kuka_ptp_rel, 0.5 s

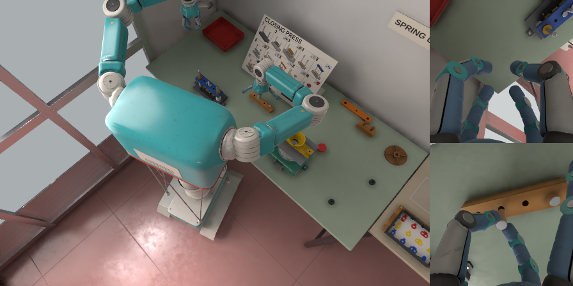R joints 67 48 -72 102 76 -83 -124, 450 -189 61, 1 0 -100, -98 -18 -1, 9, tips 0 -12 123, 86 0 116, 0 10 123, -84 0 118. L joints 98 50 -72 81 -78 98 -57, 521 194 304, 0 0 -100, -34 -94 0, 32, tips 0 23 123, 23 0 123, 0 -22 123, -23 0 123. Torso joints 415. Base. Camera -307 -391 1258, 33 22 -92, 44 -90 -6

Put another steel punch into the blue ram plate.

R: PTP_REL {A1 1.44, A2 -0.91, A3 0.63, A4 0.51, A5 0.98, A6 -1.52, A7 1.48}
R: GRIP(0.0)
R: SET_index({index_x -3.4, index_y 0.0, index_z 2.1})
R: SET_ring({ring_x 3.8, ring_y 0.0, ring_z 2.4})
L: GRIP(31.4)
